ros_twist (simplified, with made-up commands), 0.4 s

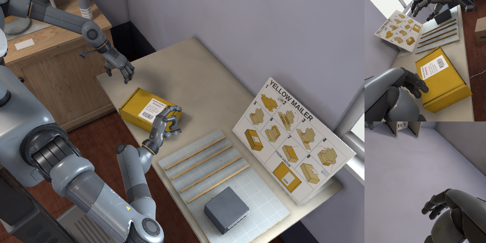R 497 -219 1065, 93 -18 -31, 36 47 81, 67, tips 16 5 124, 27 88 125, 6 89 125, -13 40 66. L 501 154 1023, -2 6 -100, -41 91 7, 67, tips 17 -5 123, 27 -88 125, 6 -89 125, -16 -88 121. Base. Camera 21 -731 2019, 41 42 -81, 71 -70 0

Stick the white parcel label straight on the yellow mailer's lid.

right_twist: {linear: {x: 0.000, y: 0.000, z: 0.000}, angular: {x: 0.00, y: 0.00, z: 0.00}}
right_gripper: {position: 0.067}
right_thumb: {thumb_x: 0.000, thumb_y: 0.000, thumb_z: 0.000}
right_index: {index_x: 0.000, index_y: 0.000, index_z: 0.000}
right_middle: {middle_x: 0.000, middle_y: 0.000, middle_z: 0.000}
right_ring: {ring_x: 0.000, ring_y: 0.000, ring_z: 0.000}
left_twist: {linear: {x: -0.007, y: 0.107, z: 0.025}, angular: {x: 0.00, y: 0.00, z: 0.00}}
left_gripper: {position: 0.068}
left_thumb: {thumb_x: 0.000, thumb_y: 0.000, thumb_z: 0.000}
left_index: {index_x: 0.000, index_y: 0.000, index_z: 0.000}
left_middle: {middle_x: 0.000, middle_y: 0.000, middle_z: 0.000}
left_ring: {ring_x: 0.000, ring_y: 0.000, ring_z: 0.000}
cmd_vel: {linear: {x: 0.000, y: 0.000}, angular: {z: 0.000}}
